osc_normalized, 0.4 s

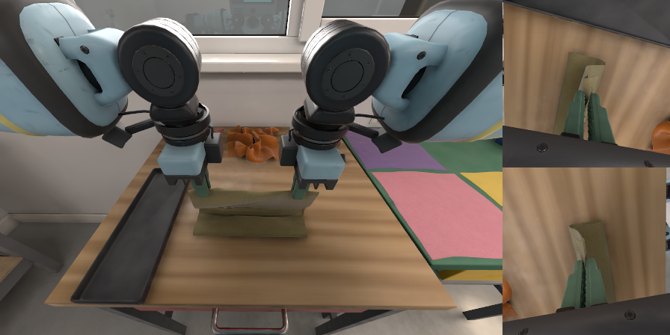R 459 -88 898, 4 0 -100, -100 2 -4, 3. L 465 90 899, 4 1 -100, 100 0 4, 7. Base. Head 0 42. Camera 247 0 1147, 74 0 -67, 0 -100 0

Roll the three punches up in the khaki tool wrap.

[-0.211, 0.000, -0.121, 0.000, -0.035, 0.000, 0.91, -0.221, 0.000, -0.120, 0.000, -0.038, 0.002, 0.90, 0.000, 0.000, 0.000, 0.000, 0.000]
